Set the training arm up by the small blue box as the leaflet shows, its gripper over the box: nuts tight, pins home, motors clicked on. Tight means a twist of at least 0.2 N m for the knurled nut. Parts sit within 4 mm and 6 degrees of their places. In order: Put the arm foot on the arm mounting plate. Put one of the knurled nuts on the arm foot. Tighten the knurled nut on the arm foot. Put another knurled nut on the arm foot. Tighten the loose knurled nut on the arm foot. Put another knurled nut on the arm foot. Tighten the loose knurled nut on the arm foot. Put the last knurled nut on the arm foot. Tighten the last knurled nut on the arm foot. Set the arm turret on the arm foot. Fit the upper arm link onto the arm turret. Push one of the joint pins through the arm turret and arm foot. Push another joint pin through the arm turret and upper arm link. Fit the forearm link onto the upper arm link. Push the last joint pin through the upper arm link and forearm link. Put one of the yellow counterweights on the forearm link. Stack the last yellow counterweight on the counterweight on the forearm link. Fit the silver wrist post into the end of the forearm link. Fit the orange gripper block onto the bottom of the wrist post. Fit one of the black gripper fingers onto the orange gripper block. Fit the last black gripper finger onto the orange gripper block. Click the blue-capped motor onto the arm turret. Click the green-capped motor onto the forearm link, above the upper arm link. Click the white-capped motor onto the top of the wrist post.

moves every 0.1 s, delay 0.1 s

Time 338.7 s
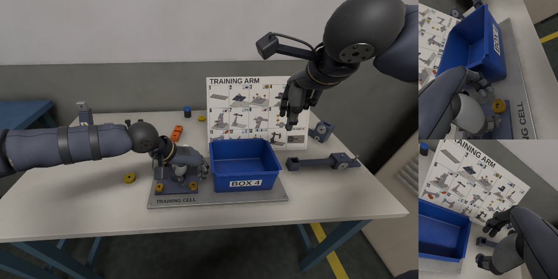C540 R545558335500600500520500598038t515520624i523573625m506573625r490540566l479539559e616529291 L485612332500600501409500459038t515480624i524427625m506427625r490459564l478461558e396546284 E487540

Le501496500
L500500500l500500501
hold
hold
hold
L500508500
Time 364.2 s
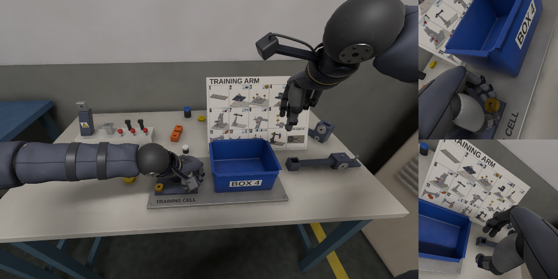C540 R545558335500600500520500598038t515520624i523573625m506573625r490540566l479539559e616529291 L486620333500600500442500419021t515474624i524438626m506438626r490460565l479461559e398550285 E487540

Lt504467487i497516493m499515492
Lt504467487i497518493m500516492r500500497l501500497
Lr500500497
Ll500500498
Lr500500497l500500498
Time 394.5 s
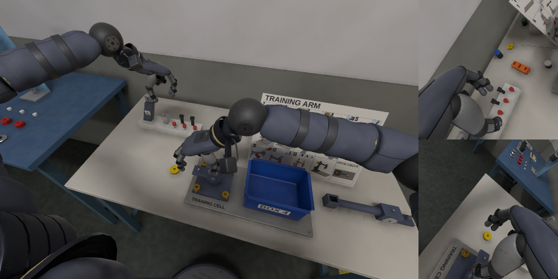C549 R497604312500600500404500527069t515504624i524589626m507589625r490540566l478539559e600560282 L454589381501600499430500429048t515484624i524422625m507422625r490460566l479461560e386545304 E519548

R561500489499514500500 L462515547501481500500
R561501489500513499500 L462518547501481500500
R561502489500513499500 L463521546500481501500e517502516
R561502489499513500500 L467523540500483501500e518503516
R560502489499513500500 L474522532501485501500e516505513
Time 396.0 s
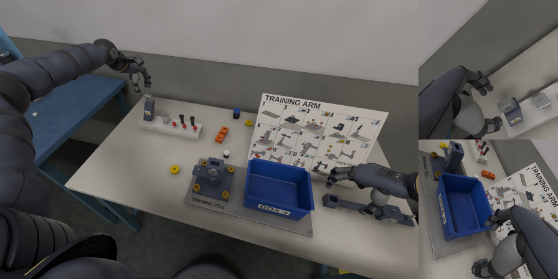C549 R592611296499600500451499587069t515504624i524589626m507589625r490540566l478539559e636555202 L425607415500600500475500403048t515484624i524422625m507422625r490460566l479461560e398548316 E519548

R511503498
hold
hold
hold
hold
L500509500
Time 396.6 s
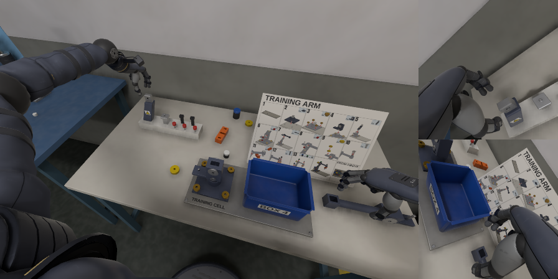C549 R597612295500600500455500589069t515504624i524589626m507589625r490540566l478539559e636555200 L425607415500600500475500403048t515484624i524422625m507422625r490460566l479461560e398548315 E519548

L499519499
L499526499
L499528500
L500528500
L500526500
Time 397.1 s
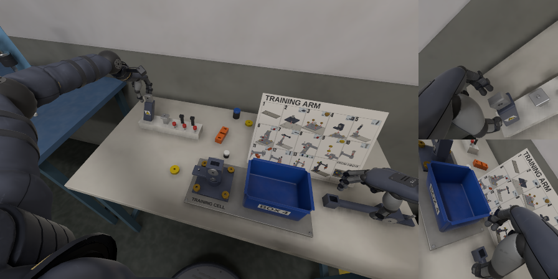C549 R597612295500600500455500589069t515504624i524589626m507589625r490540566l478539559e636555200 L425619415500600500475500403048t515484624i524422625m507422625r490460566l479461560e399554316 E519548

L500520499
L500514499
L500507500
hold
hold
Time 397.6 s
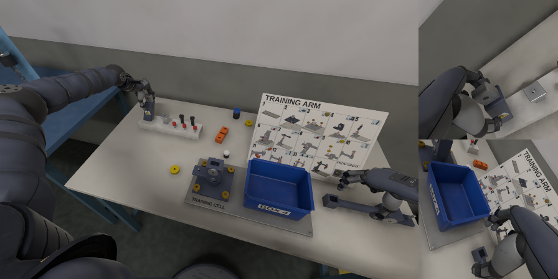C549 R597612295500600500455500589069t515504624i524589626m507589625r490540566l478539559e636555200 L425627414500600500475500403048t515484624i524422625m507422625r490460566l479461560e400557317 E519548

Lt500495500i500504500m500504500
Lt500494500i500505500m500505500
L499500500i500505500m500505500
Lt500496500i500505500m500505500
Lt500497500i500505500m500505500
Lt500497500i500505500m500505500
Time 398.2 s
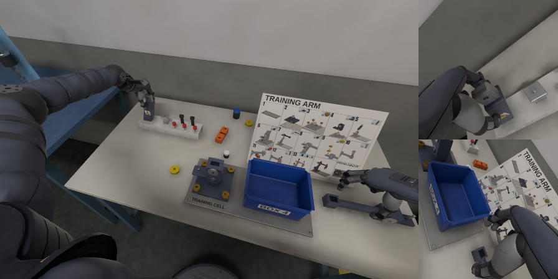C549 R597612295500600500455500589069t515504624i524589626m507589625r490540566l478539559e636555200 L425627415500600500475500403035t515478624i524428626m506428625r490460566l479461560e400557317 E519548

Lt500497500i500505500m500505500
Lt500497500i500506500m500505500
Lt499500500i500501500m500501500
Lt501488497i499506498m500505497r500500499l500500499
Lt502476493i498511496m499510495r500500497l500500497
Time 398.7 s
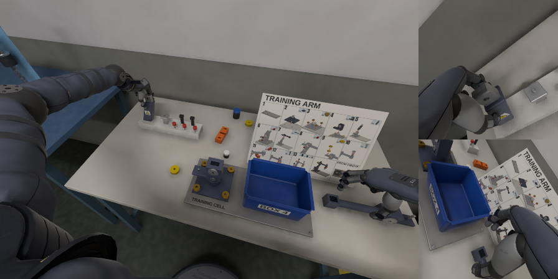C549 R597612295500600500455500589069t515504624i524589626m507589625r490540566l478539559e636555200 L425627415500600500475500403029t515476624i524433626m507432626r490460566l479461560e400557317 E519548

Lt503469489i498515495m499514494
Lt503471490r500500497l501500497
Lt503471490i498516496m499515495r500500497l501499498
Li498516495l501499498
Lr500500497l500500498
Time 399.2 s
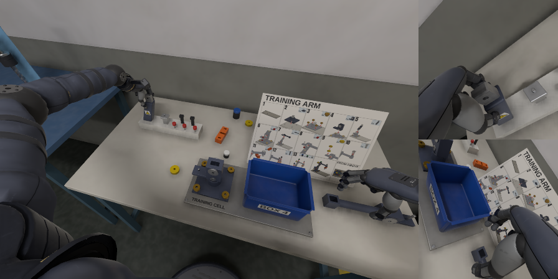C549 R597612295500600500455500589069t515504624i524589626m507589625r490540566l478539559e636555200 L425627415500600500475500403026t515474624i523433626m506433625r490460561l479460555e400557317 E519548

hold
L500498500m500514494r500499497l500500498
L500489499
L500477500
R500500499 L501467500501500500500t503470489r499499498l500499498e495484498
L503463497e495482497
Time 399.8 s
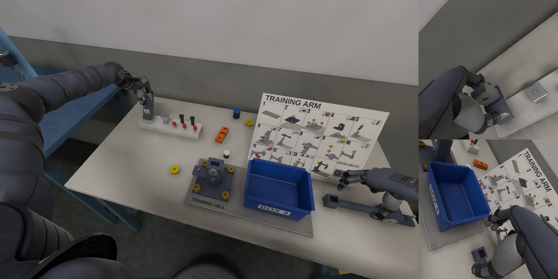C549 R597612295500600500455500589069t515504624i524589626m507589625r490540566l478539559e637555200 L425620414500600500475500403026t515475624i523434625m506433625r490459558l479460553e399553316 E519548

L508462492
L514464485r500499499l500499499
L523463477
L530463470
L536467464
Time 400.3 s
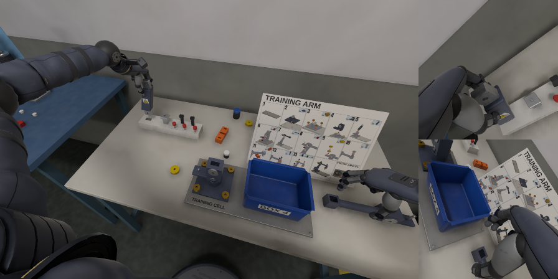C549 R597612295500600500455500589069t515504624i524589626m507589625r490540566l478539559e637555200 L433602407500600501475500403026t515475624i523434625m506433625r490458556l478458551e392545310 E519548

L538473461e491488490
L540478459499500500500e495488493
L541482459
L542485458
L542487458
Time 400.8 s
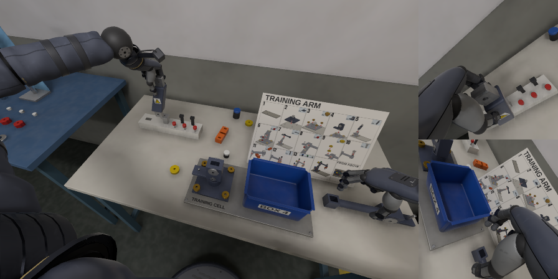C549 R597612295500600500455500589069t515504624i524589626m507589625r490540566l478539559e636555200 L454590386500600500476500403026t515475624i523434625m506433625r490458556l478458551e389540306 E519548

L543490457
L543492457e512489509
L542494457e516486511
L542495457e520487514
L542498457e526488517
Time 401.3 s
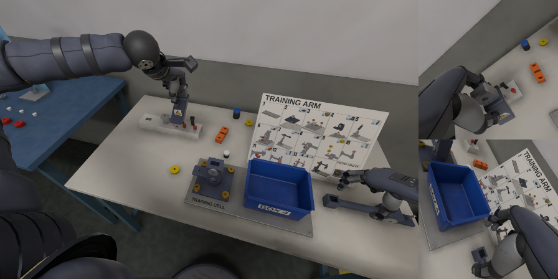C549 R597612295500600500455500589069t515504624i524589626m507589625r490540566l478539559e636555200 L478586363500600500475500403026t515475624i523434625m506433625r490458556l478458551e396535312 E519548

L542499458e530486518
L542500458e536486519
L541501458499500500500e540486519
L537503462e540489517
L531504469e537491513
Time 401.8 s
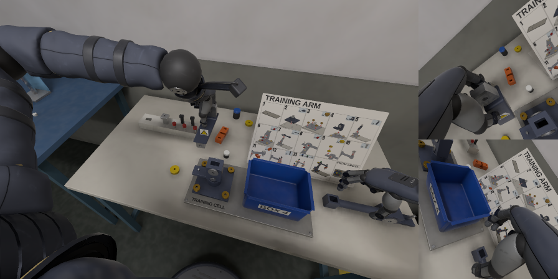C549 R597612295500600500455500589069t515504624i524589626m507589625r490540566l478539559e636555200 L501588340500600500475500403026t515475624i523434625m506433625r490458556l478458551e416528322 E519548

L522504477e529494509
L514502484e521496505
L506501492
hold
L500498500
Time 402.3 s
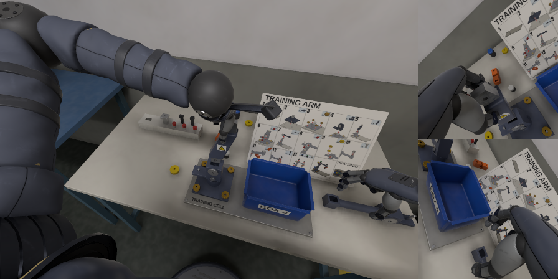C549 R596612295500600500455500589069t515504624i524589626m507589625r490540566l478539559e636555200 L510590331500600500476500403026t515475624i523434625m506433625r490458556l478458551e425526325 E519548

hold
L500499500
L499503499
L499507498500501501500
L499507499
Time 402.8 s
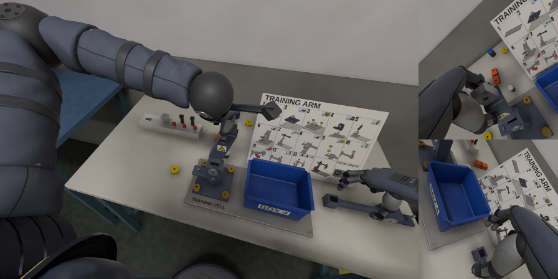C549 R596612295500600500455500589069t515504624i524589626m507589625r490540566l478539559e636555200 L510591331500600499475499403026t515475624i523434625m506433625r490458556l478458551e426527325 E519548

L499506500
L500505500501500500500
L500504499
hold
hold
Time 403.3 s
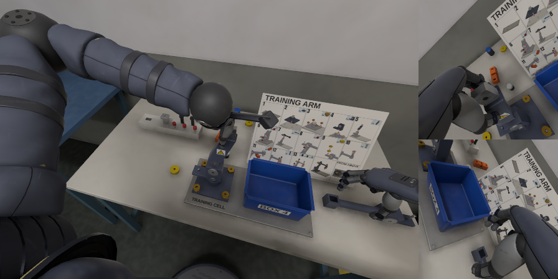C549 R597612295500600500455500589069t515504624i524589626m507589625r490540566l478539559e636555200 L509595331499600500475500403026t515475624i523434625m506433625r490458556l478458551e426529326 E519548

hold
L500506500
L500512500
L500513499
L500509499
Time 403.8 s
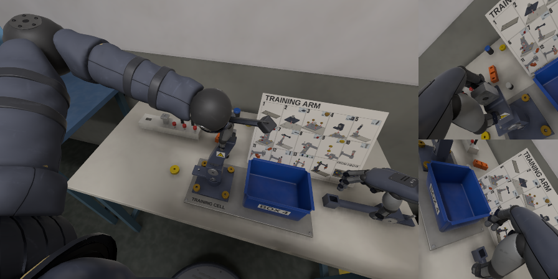C549 R597612295500600500455500589069t515504624i524589626m507589625r490540566l478539559e636555200 L509599331499600500475500403026t515475624i523434625m506433625r490458556l478458551e427532327 E519548

L500507499
L500504499e503499500
L500501500
hold
hold
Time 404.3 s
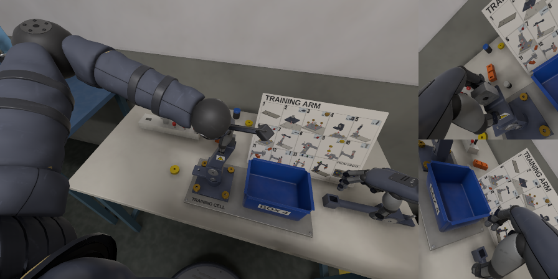C549 R597612295500600500455500589069t515504624i524589626m507589625r490540566l478539559e636555200 L510602331499600500475500403026t515475624i523434625m506433625r490458556l478458551e428533328 E519548

L500501500t501477493i499511497m500511496r500499500
Lt500492498i500504499m500504499r500499500
Lt500501500i500499500m500499500r500501500
Lt500502500i500498500m500498500r500501500
Lt500503500i500497500m500497500
Lt500503500i500496500m500496500
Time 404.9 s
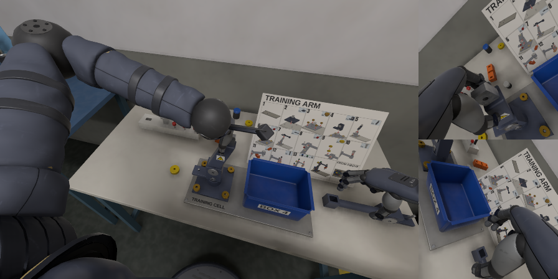C549 R597612295500600500455500589069t515504624i524589626m507589625r490540566l478539559e636555200 L510602331499600500475500403031t515478624i523431625m506431625r490458556l478458551e428533328 E519548

Lt500506500i500494500m500493500r500500503l500502504
Lt500504500i500495500r500501503l500501503
Lt500502500r500501507l501502506
Lm500499500l501500503
L499498500l500500503
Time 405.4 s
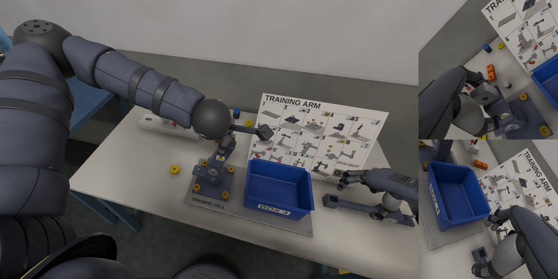C549 R597612295500600500455500589069t515504624i524589626m507589625r490540566l478539559e636555200 L510602331499600500475500403042t515482624i523425626m506424625r490459562l479460556e428533328 E519548

L500490500r500500502l500500502
L500479500r500500502
L500469500r500500502
L500464499l500500501
L500467499e495482493
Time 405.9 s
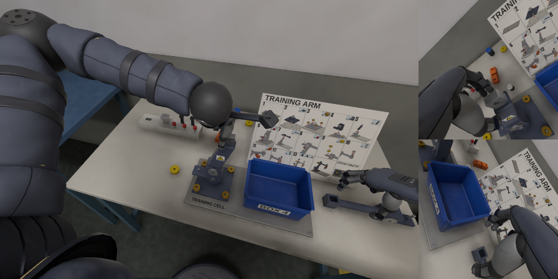C549 R597612295500600500455500589069t515504624i524589626m507589625r490540566l478539559e636555200 L510590331499600500475500403042t515482624i523425626m506424625r490459565l478460558e426527325 E519548

L500476500e496485494
L500487501r500501501
Ll501501501
L499500500
hold
R500499500
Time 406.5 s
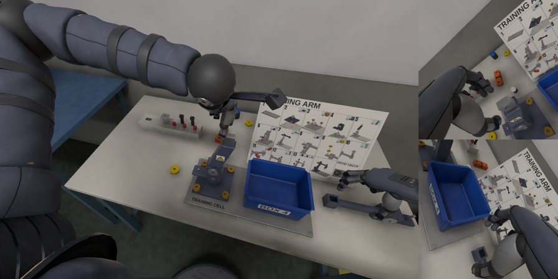C549 R597612295500600500455500589069t515504624i524589626m507589625r490540566l478539559e636555200 L509583331499600500475500403042t515482624i523425626m506424625r490460566l479461560e425523324 E519548

R500495500e500493500 L500495500e500495500
R500487500e500485500 L500487500e500487500
R500479500e500480500 L500479500e500480500
R500475499e500478499 L500475500e499477499
R500476499e500480499 L500476500e499478499
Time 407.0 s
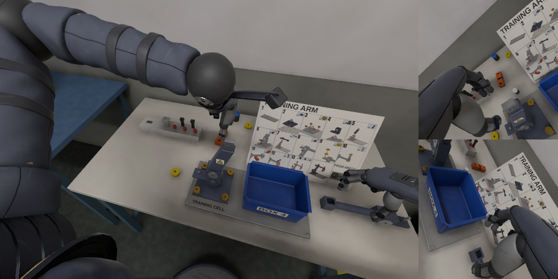C549 R597611295500600500455500589069t515504624i524589626m507589625r490540566l478539559e636554200 L509582331499600500475500403042t515482624i523425626m506424625r490460566l479461560e425522323 E519548

R500478500e500481500 L500478499e499480500
R500481500e500480501 L500480500e500480500
R500484500e500481501 L500485500e500482501
R499491500e500486501 L500492500e501488502
hold
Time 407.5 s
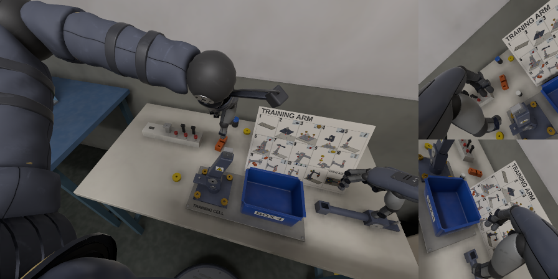C549 R596612295500600500455500589069t515504624i524589626m507589625r490540566l478539559e636555200 L510584331499600500475500403042t515482624i523425626m506424625r490460566l479461560e425523324 E519548

hold
hold
hold
L495499510500507500500t500498500i500503500m500503500
L490501521500514500500t500497500i500502500m500502500
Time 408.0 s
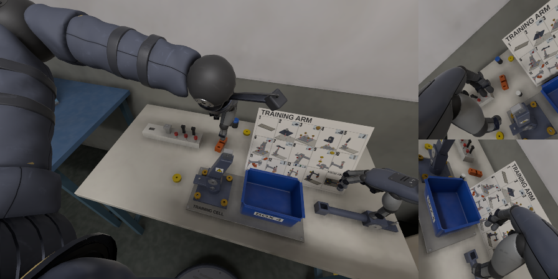C549 R596612295500600500455500589069t515504624i524589626m507589625r490540566l478539559e636555200 L509583333499600500470500404042t515482624i523425626m506425625r490460566l479461560e422524323 E519548

L484510532500518500500t501487498i500507499m500506498r500499498l500499498
L481520542500519499500t500498500i500501500m500501500r500500499l500499500
L480528546500520499500t501489498i500506499m500506499r500500498l500500499
L480533547500520499500t500504501i500499500m500499501r500500501l500500501e476524492
L480536546500519500500m500500501
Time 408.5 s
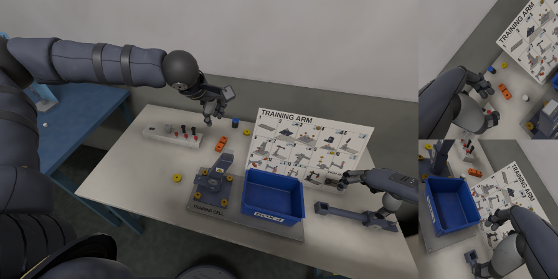C549 R597612295500600500455500589069t515504624i524589626m507589625r490540566l478539559e636555200 L499595354499600500439499421026t516472623i523432625m506431625r490460565l479461559e406537319 E519548

L480539545500518500500m500498501l500500501
L481542543500517499500
L482544542501517499500
L483546540501516499500
L484547537500515499500
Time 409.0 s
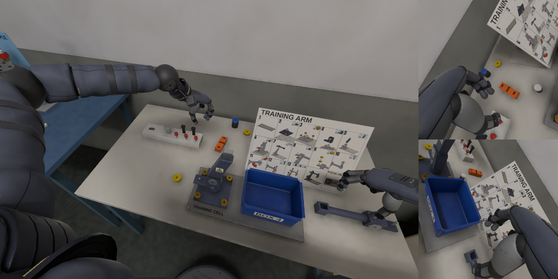C549 R597612295500600500455500589069t515504624i524589626m507589625r490540566l478539559e636554200 L488621380499600499415499447034t515478624i523429625m506429626r490460566l478461560e406550321 E519548

L485549534500515499500
L487551531501515500500
L489550525501514500500
L492544519501512500500e529532506
L495534513501508500500e525524503
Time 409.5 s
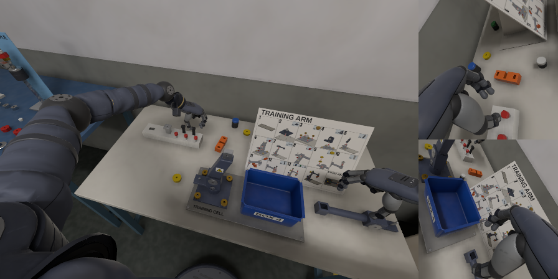C549 R596612295500600500455500589069t515504624i524589626m507589625r490540566l478539559e636554200 L482645392500600499405500468034t515478624i523429625m506429626r490460566l478461560e419570325 E519548

L497522508501505500500e518516501
L498511503501503500500
hold
R500500500
hold
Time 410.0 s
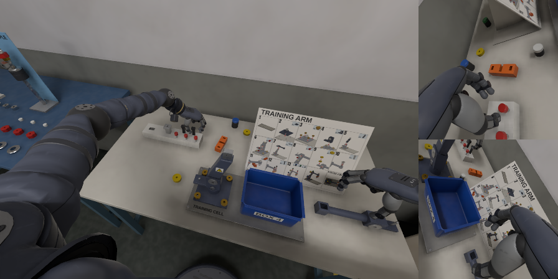C549 R597612295500600500455500589069t515504624i524589626m507589625r490540566l478539559e636555200 L481651395500600500404500473034t515478624i523429625m506429626r490460566l478461560e424575326 E519548

L500502500
L499508499
L499516499
L500520500
L500521500
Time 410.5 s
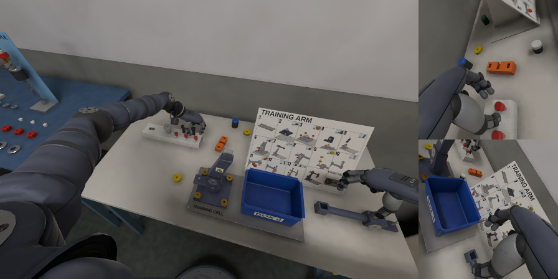C549 R597612295500600500455500589069t515504624i524589626m507589625r490540566l478539559e636555200 L481658395500600500404500473034t515478624i523429625m506429626r490460566l478461560e427579325 E519548

L500517500
L500512499
L500506499
hold
hold
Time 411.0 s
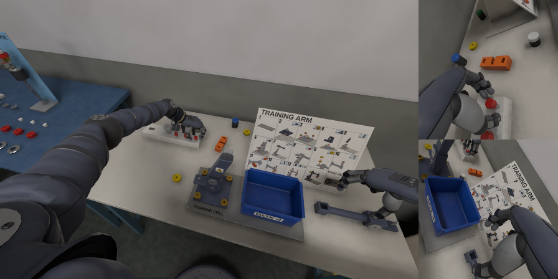C549 R597612295500600500455500589069t515504624i524589626m507589625r490540566l478539559e636555200 L481662394500600500404500473034t515478624i523429625m506429626r490460566l478461560e430582325 E519548

Lt500495500i500503500m500505499
hold
Lt500495500i500504500m500505500
Lt500496500i500504500m500504500
Lt500496500m500504500
Lt499496500i500504500m500505500
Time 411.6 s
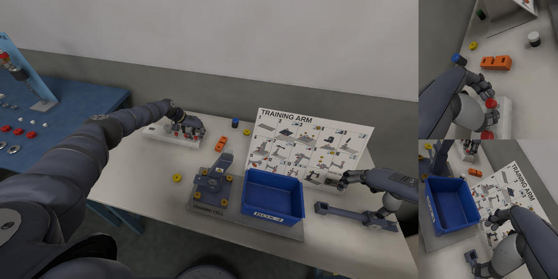C549 R597612295500600500455500589069t515504624i524589626m507589625r490540566l478539559e636555200 L481662394500600500404500473021t516471624i523435625m506436625r490460566l478461560e430582325 E519548

Lt499496500i500504500m500504500
Lt500496500m500504500
Lt500496500i500504500m500505500
Lt500501500i500504500m500499500
Lm500499500
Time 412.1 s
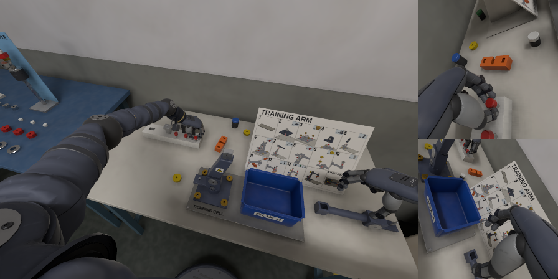C549 R597612295500600500455500589069t515504624i524589626m507589625r490540566l478539559e636555200 L481662394500600500404500473014t515469625i524439625m506440626r490460566l478461560e430582325 E519548

Lt501494499i500500499m500503499r500500499
Lt501488497i500501499m500506498r500500497l500500497
Lt501491498i500500499m500504499l501500497
Li499503499m500504498r500500497
Lt500492498i499504499m500505498r500500497l501499498
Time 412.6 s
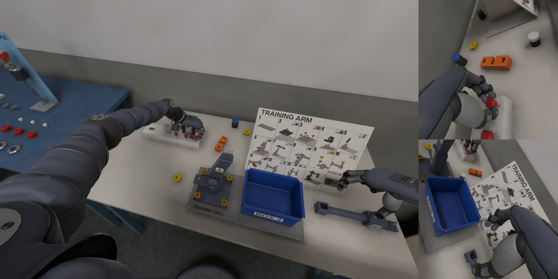C549 R597612295500600500455500589069t515504624i524589626m507589625r490540566l478539559e636555200 L481662394500600500404500473012t515467624i524439625m507440626r490460563l479461557e430582325 E519548

Lt500491497r500500497l501500498
Lr500500497l500500498
Lm499506498r500500497l500500498
L500498500l500500498
L500488500r500499497l500499498
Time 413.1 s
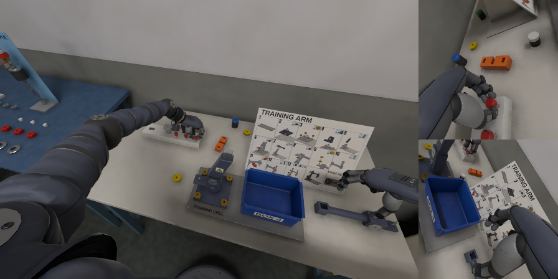C549 R597612295500600500455500589069t515504624i524589626m507589625r490540566l478539559e636555200 L481662394500600500404500473012t515467624i524439625m506440626r490460559l479460554e429582325 E519548

L500478501
L500472500e486480503
L499471498501500500500r499499499l500499498
L499474489503500501500t500490498i499504499
L498479479506501501500r499499499
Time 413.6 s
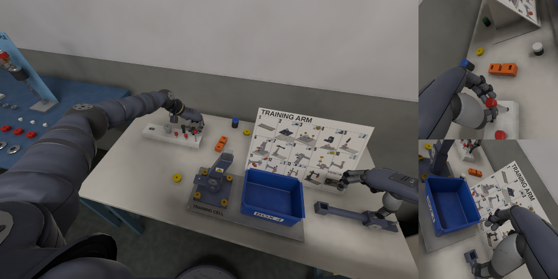C549 R597612295500600500455500589069t515504624i524589626m507589625r490540566l478539559e636555200 L480649393499600502404500473012t515467624i524439625m506441626r490459557l478459551e419572324 E519548

L496479469509502500500t500490497r500498499
L496478460511503500500t501489496i499505498m500506497
L498480456511503501500e461472481
L500483455512503501500t501488496i499506498m500507497e468473482
L500486455512503500500e472481481
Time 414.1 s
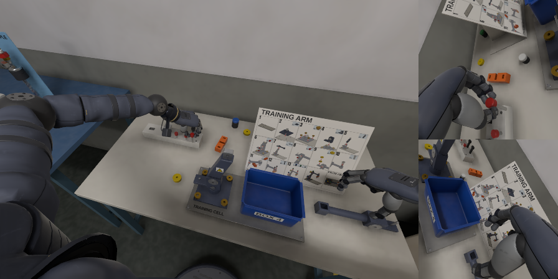C549 R597612295500600500455500589069t515504624i524589626m507589625r490540566l478539559e636555200 L479638373498597523403503478011t515466624i523439625m506441625r490457556l478459551e398559315 E519548

L501490455511504499500e473496478
L501493456511504500500e475511476
L501495457512503500500e477520474
R500499500500501500500 L501496456513503500500e478519473
L501498453515503500500
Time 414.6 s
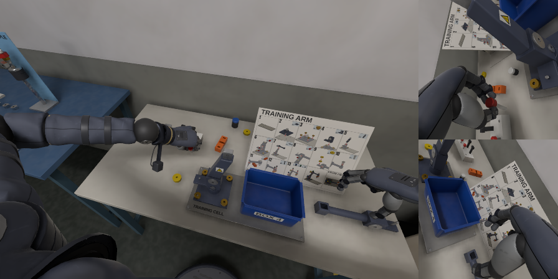C549 R597612295500600500456500590069t515504624i524589626m507589625r490540566l478539559e636554200 L480633349500589545401508485011t515466624i523439625m506441625r490457556l478459551e385564301 E519548

L502501451516503500500
L503503451517504499500
L504505452518504499500
L505509452519504499500
L507511452519505498500
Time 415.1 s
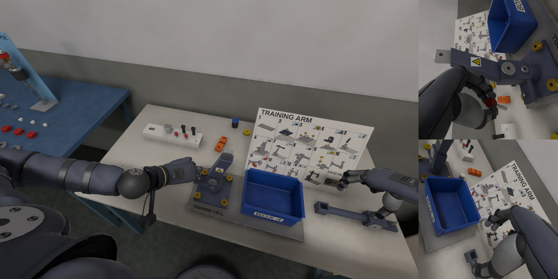C549 R597612295500600500456500590069t515504624i524589626m507589625r490540566l478539559e636555200 L482635323505570571401512495011t515466624i523439625m506441625r490457556l478459551e381574292 E519548

L508516454521505497500e508536491
L510521456523505497500
L512526459525506497500
L515534467527506496500
L518540479528506495500
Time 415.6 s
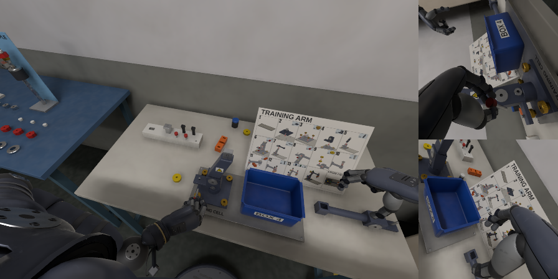C549 R597612295500600500456500590069t515504624i524589626m507589625r490540566l478539559e636554200 L488647302516533593402516511011t515466624i523439625m506441625r490457556l478459551e389598285 E519548

L519540497524506495500t500488497e534538497
L517536512519506496500
L513526518513504497500
L507516515507502499500
L503507508
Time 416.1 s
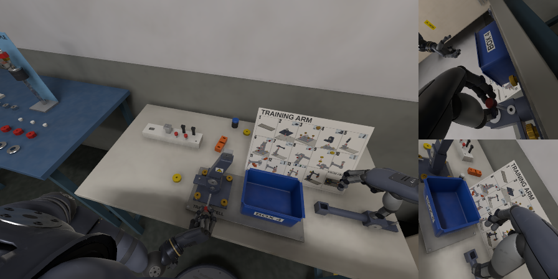C549 R597612295500600500456500590069t515504624i524589626m507589625r490540566l478539559e636554200 L496662305525501597405517525011t515466625i523439625m506441625r490457556l478459551e403612285 E519548

L500502502500500500500
hold
hold
L501500506502500500500
L502500511503500499500
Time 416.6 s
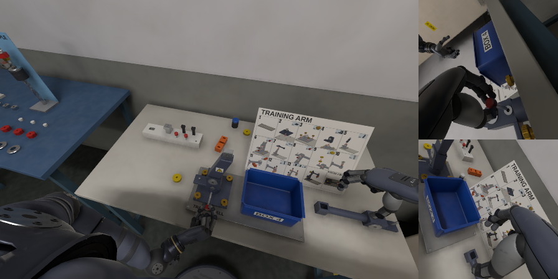C549 R597612295500600500456500590069t515504624i524589626m507589625r490540566l478539559e636554200 L497662307525499597405517525011t515466625i523439625m506441625r490457556l478459551e404612285 E519548

L503499511502500499500
L502500508
L502500507
L502500506
L501499504
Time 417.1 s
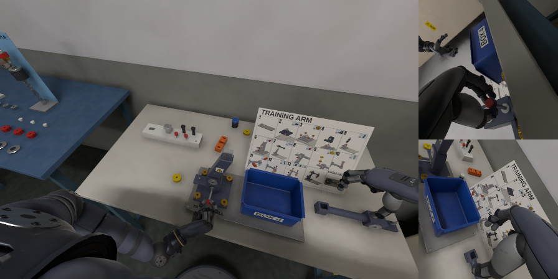C549 R597612295500600500456500590069t515504624i524589626m507589625r490540566l478539559e636554200 L498662312525497597405517525011t515466625i523439625m506441625r490457556l478459551e405612287 E519548

hold
hold
hold
L502500507
L504500514501501500500
L505500517
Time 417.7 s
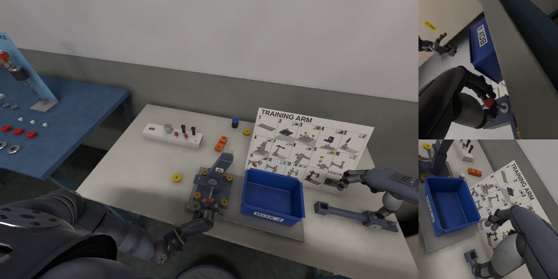C549 R597612295500600500456500590069t515504624i524589626m507589625r490540566l478539559e636555200 L499662314525497597405517525011t515466625i523439625m506441625r490457556l478459551e406612288 E519548

L504500517500500500500
L504500515
L503500513
L502500510
L502500507
